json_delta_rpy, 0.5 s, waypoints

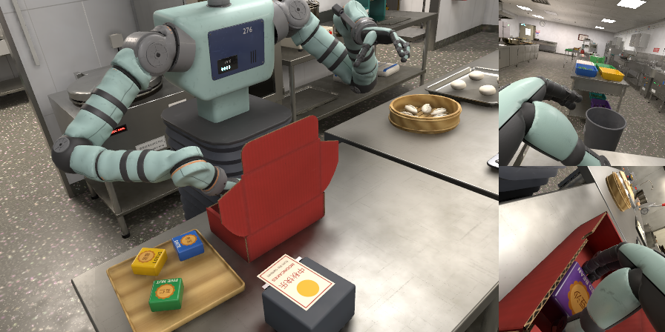R 354 -224 41, 19 8 -98, -3 100 8, 53, tips 12 4 105, 17 70 105, 4 70 105. L 472 106 342, 43 -76 -49, -90 -37 -22, 81, tips 13 10 103, 18 -89 104, 3 -89 105. Base. Camera 988 -640 591, -71 50 -49, 62 78 -10

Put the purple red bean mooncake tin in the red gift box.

{"right": {"position": {"x": 0.0, "y": 0.1, "z": -13.0}, "rotation": {"roll": -0.1, "pitch": -0.1, "yaw": -0.1}, "grip": 0.48, "thumb": {"thumb_x": 0.1, "thumb_y": 17.5, "thumb_z": -1.1}, "index": {"index_x": -0.2, "index_y": -8.2, "index_z": -0.4}, "middle": {"middle_x": 0.2, "middle_y": -8.1, "middle_z": -1.2}}, "left": {"position": {"x": -0.1, "y": -0.1, "z": 0.0}}}
